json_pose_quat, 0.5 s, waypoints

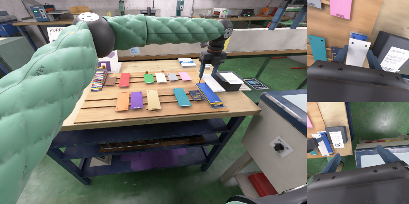R 598 -719 308, 0 0 -100, 0 -100 0, 110. L 644 -447 86, 0 0 -100, -14 -99 0, 57. Camera 142 -29 401, 74 -18 -65, -24 -97 -1
{"right": {"position": [0.598, -0.719, 0.308], "rotation": [0.001, -1.000, 0.000, 0.001], "gripper": 0.110}, "left": {"position": [0.644, -0.447, 0.086], "rotation": [0.000, 0.997, -0.071, -0.002], "gripper": 0.057}}

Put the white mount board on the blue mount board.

{"left": {"position": [0.643, -0.447, 0.057], "gripper": 0.053}}
